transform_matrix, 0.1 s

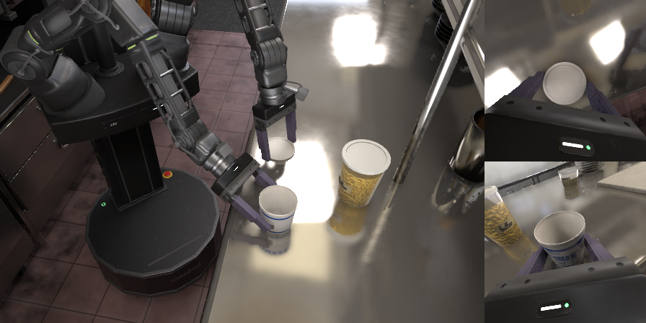R 686 106 33, 85 31 -42, 34 -94 0, 76. L 508 258 16, 20 3 -98, 17 -98 0, 90. Camera 1074 -244 728, -58 39 -72, 56 83 -1
right matrix: 0.396 0.341 0.853 0.686 0.142 -0.940 0.310 0.106 0.907 -0.001 -0.421 0.033; gripper: 0.076
left matrix: 0.963 0.175 0.204 0.508 0.172 -0.985 0.033 0.258 0.207 0.004 -0.978 0.016; gripper: 0.090

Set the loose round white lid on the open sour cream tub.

right matrix: 0.396 0.340 0.853 0.686 0.140 -0.940 0.310 0.106 0.907 -0.003 -0.420 0.034; gripper: 0.074
left matrix: 0.962 0.175 0.208 0.508 0.171 -0.985 0.039 0.258 0.211 -0.002 -0.977 0.016; gripper: 0.087
